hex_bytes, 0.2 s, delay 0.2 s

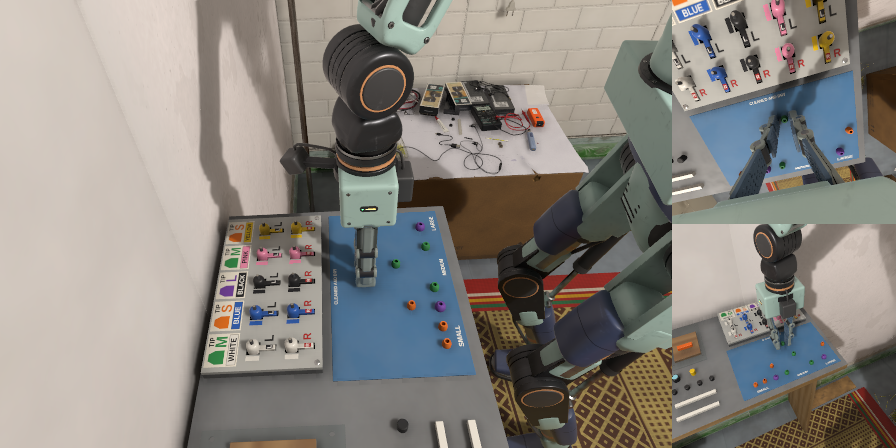R 20 493 402, 0 100 1, -2 -1 100, 20. Base. Camera 514, -3 72 70, 100 4 0

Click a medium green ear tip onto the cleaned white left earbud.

7FE7FE7FA800800800EDB800800800
